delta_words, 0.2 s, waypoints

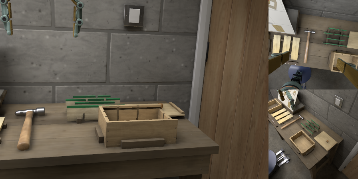R -270 86 939, 0 100 0, 97 0 26, 176. Camera 389, 1 25 97, 100 -6 0

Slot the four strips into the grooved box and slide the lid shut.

R right 35 down 14 open 1
